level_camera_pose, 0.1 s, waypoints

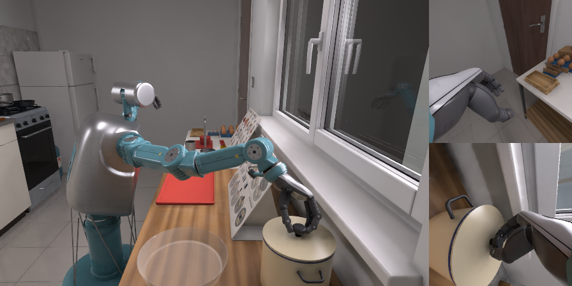R 217 399 581, -4 84 -54, 100 5 1, 25, tips 15 26 124, 21 67 125, 4 67 125. L -435 322 2035, 42 90 -4, -17 4 -98, 45, tips 15 -17 124, 21 -77 125, 4 -77 126. Base. Camera 573, 0 29 96, 100 -1 0
R554600395496584446600505501025t500500500i500500500m500500500 L391580759542590496483504402045t500500500i500500500m500500500 B500500500

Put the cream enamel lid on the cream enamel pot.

R554601395496584447600505502011t501521493i500487496m500493498 L391580759542591497483504401045
